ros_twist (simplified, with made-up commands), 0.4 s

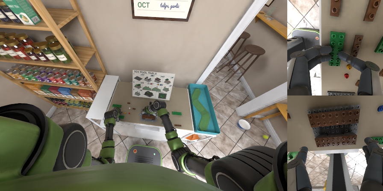R 430 5 93, 0 0 -100, 3 -100 0, 126, tips 0 -80 142, 12 79 143, -12 79 144. L 407 295 20, 0 0 -100, 100 2 0, 15, tips 0 16 130, 12 -16 131, -12 -16 132. Base. Camera 101 9 947, 54 7 -84, 13 -99 0

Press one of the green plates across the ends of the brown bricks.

right_twist: {linear: {x: 0.001, y: 0.000, z: 0.003}, angular: {x: 0.00, y: 0.00, z: 0.00}}
right_gripper: {position: 0.126}
right_thumb: {thumb_x: 0.000, thumb_y: 0.000, thumb_z: 0.000}
right_index: {index_x: 0.000, index_y: 0.000, index_z: 0.000}
right_middle: {middle_x: 0.000, middle_y: 0.000, middle_z: 0.000}
left_twist: {linear: {x: 0.001, y: 0.000, z: 0.000}, angular: {x: 0.00, y: 0.00, z: -0.01}}
left_gripper: {position: 0.000}
left_thumb: {thumb_x: 0.000, thumb_y: -0.016, thumb_z: -0.016}
left_index: {index_x: 0.000, index_y: 0.014, index_z: -0.011}
left_middle: {middle_x: 0.000, middle_y: 0.014, middle_z: -0.010}
cmd_vel: {linear: {x: 0.000, y: 0.000}, angular: {z: 0.000}}
